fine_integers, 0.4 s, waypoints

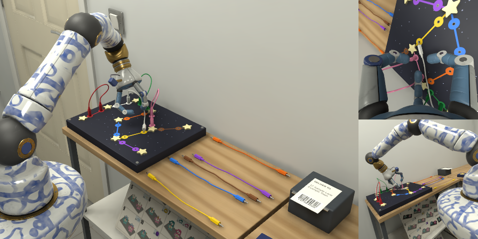R 543 137 81, -6 -57 -82, 6 82 -57, 40, tips 0 -28 132, 24 14 133, -24 14 132. Base. Camera -247 -901 788, 59 64 -50, 72 -69 -2
54310,13682,8135,-1106,-29603,9288,3968,0,-2798,13235,2403,1409,13277,-2388,1399,13250,0,0,0

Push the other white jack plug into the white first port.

54040,13110,8135,1719,-29946,7522,3296,0,-2363,13235,2196,1302,13276,-2181,1292,13249,0,26,4
